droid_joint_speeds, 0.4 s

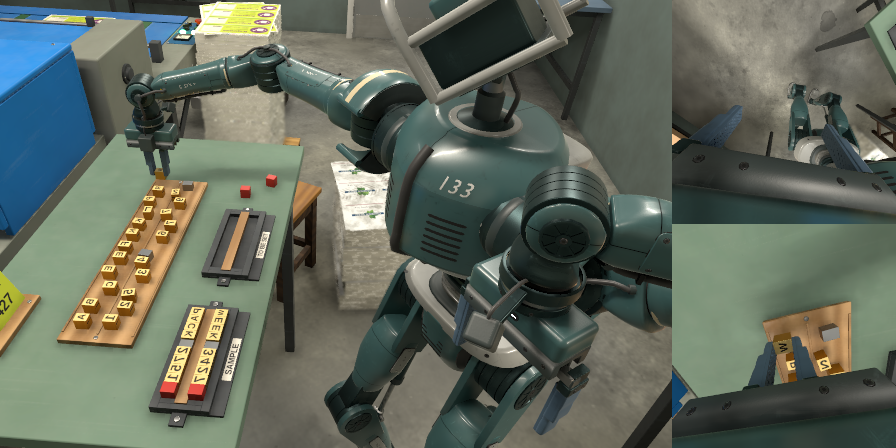R joints 88 81 -104 55 -81 77 -83, 364 -687 939, -1 0 -100, -83 56 1, 23. L joints 17 119 22 138 -42 92 -129, 223 273 1193, 0 0 -100, 0 -100 0, 110. Torso joints 444. Base. Camera 548 459 1639, -41 -67 -62, -87 50 4

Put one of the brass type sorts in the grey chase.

[0.11, 0.53, 0.15, 1.14, -0.27, 0.23, 0.64, 0.86, -0.01, 0.01, 0.00, 0.00, 0.00, 0.00, 0.00, 0.00, 0.000, 0.000, 0.000, 0.000]
